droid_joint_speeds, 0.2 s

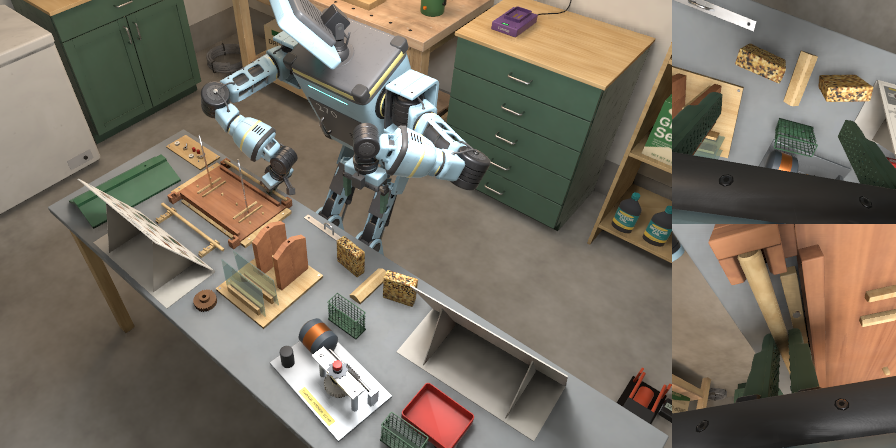R joints 111 13 -116 112 -99 91 11, 354 -115 35, 0 -43 -90, 100 0 0, 11. L joints 115 70 -65 116 -78 112 -127, 404 366 314, 0 0 -100, -8 100 0, 110. Torso joints 431. Base. Camera 1324 1120 1440, -51 -48 -72, -67 74 -3

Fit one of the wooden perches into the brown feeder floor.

[-0.06, -0.01, -0.04, -0.05, -0.06, -0.04, 0.00, 1.00, 0.00, 0.00, 0.00, 0.00, 0.00, 0.00, 0.00, 0.00, 0.000, 0.000, 0.000, 0.00]
